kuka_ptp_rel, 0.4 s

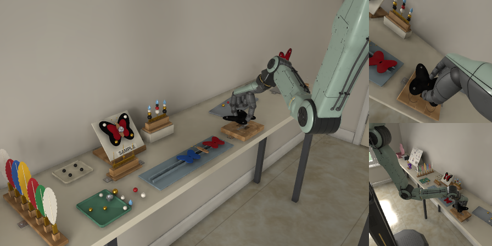R joints 39 10 93 25 -75 -42, 547 -257 78, 0 1 -100, 100 4 0, 25, tips 20 26 149, 20 85 150, 8 54 76, -14 52 68. Torso joints 753. Base. Camera -185 848 694, 62 -65 -45, -71 -70 3

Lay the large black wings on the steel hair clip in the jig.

PTP_REL {A1 1.82, A2 1.61, A3 -5.42, A4 1.34, A5 2.72, A6 -3.57}
GRIP(9.6)
